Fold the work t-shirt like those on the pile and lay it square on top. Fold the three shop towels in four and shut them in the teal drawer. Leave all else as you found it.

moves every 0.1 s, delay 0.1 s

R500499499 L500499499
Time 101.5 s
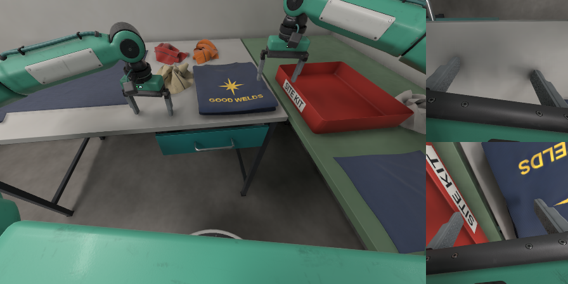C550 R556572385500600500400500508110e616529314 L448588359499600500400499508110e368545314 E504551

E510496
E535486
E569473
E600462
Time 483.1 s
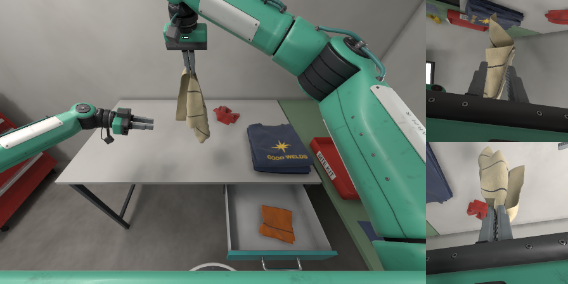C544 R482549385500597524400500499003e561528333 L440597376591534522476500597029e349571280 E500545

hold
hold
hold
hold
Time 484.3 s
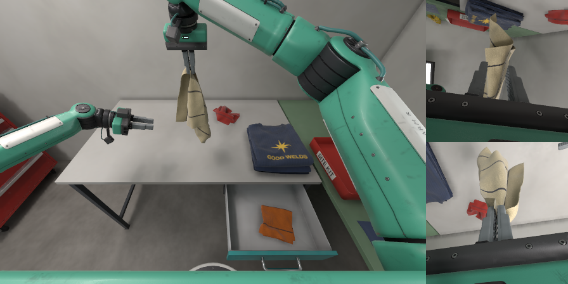C544 R482549385500597524400500499003e561528333 L440597376591534522476500597029e349571280 E500545

hold
hold
hold
hold
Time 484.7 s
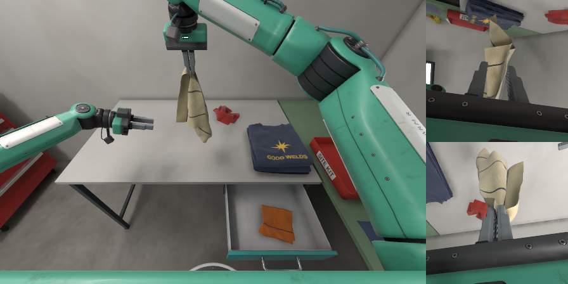C544 R482549385500597524400500499003e561528333 L440597376591534522476500597029e349571280 E500545

hold
hold
hold
hold
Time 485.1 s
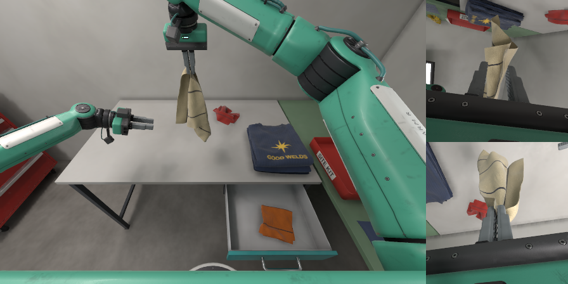C544 R482549385500597524400500499003e561528333 L440597376591534522476500597029e349571280 E500545

hold
hold
hold
hold
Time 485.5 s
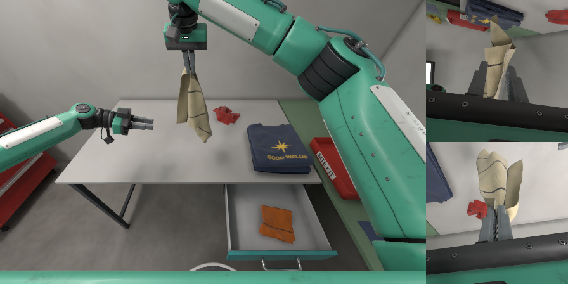C544 R482549385500597524400500499003e561528333 L440597376591534522476500597029e349571280 E500545

hold
hold
hold
hold
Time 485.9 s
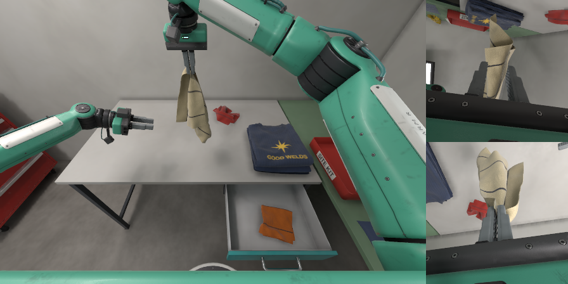C544 R482549385500597524400500499003e561528333 L440597376591534522476500597029e349571280 E500545

hold
hold
hold
hold
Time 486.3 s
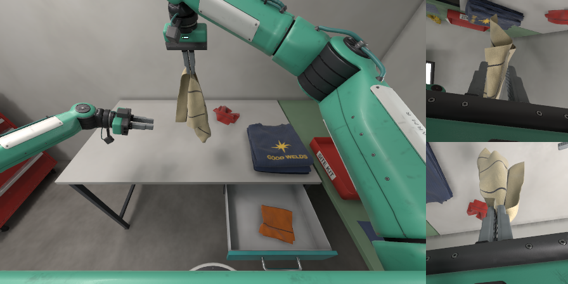C544 R482549385500597524400500499003e561528333 L440597376591534522476500597029e349571280 E500545

hold
hold
hold
hold
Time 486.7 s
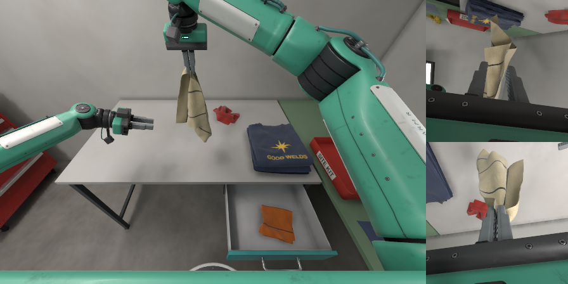C544 R482549385500597524400500499003e561528333 L440597376591534522476500597029e349571280 E500545

hold
L509499504
L517500509
L523502512
R502499499 L525504512
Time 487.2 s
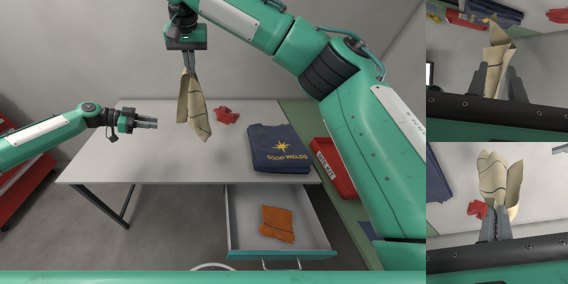C544 R482549385500597524400500499003e561528333 L444597379591534522476501597029e351572283 E500545

L526504511
L526504510e515504522
L526505509e515503521
L526506508e515505519
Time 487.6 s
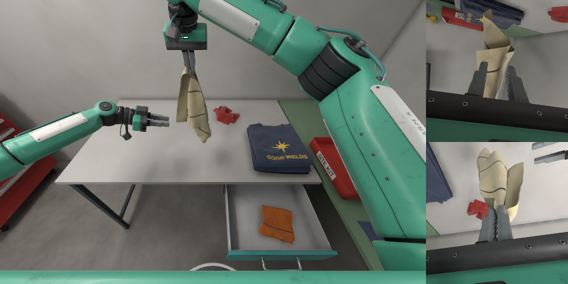C544 R482549385500597524400500499003e561528333 L455600384591534522476500597029e356574291 E500545

L524506506e514506517
L520505504e512505514
L512503502
hold
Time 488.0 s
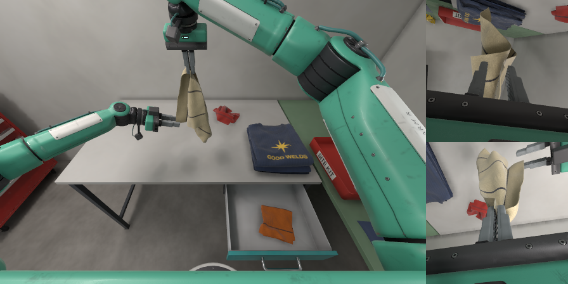C544 R482549385500597524400500499003e560528332 L464603387591534522476500597029e361576297 E500545

L501499498
hold
hold
hold
